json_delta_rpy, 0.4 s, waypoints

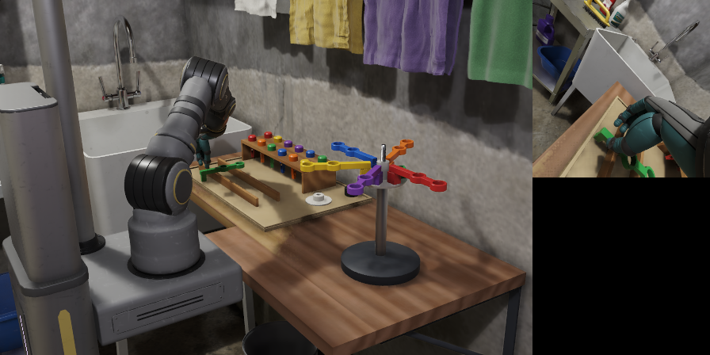R 367 495 66, 0 1 -100, 3 100 1, 20, tips 13 23 105, 18 55 105, 3 55 105. Base. Camera -303 -1059 632, 46 82 -34, 87 -50 -3

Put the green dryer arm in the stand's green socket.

{"arm": {"position": {"x": -2.0, "y": -0.9, "z": -19.6}, "rotation": {"roll": -0.2, "pitch": -0.4, "yaw": 0.0}, "grip": 0.25, "thumb": {"thumb_x": 0.2, "thumb_y": 0.3, "thumb_z": 0.0}, "index": {"index_x": 0.0, "index_y": 0.1, "index_z": 0.0}, "middle": {"middle_x": 0.0, "middle_y": 0.1, "middle_z": 0.0}}}
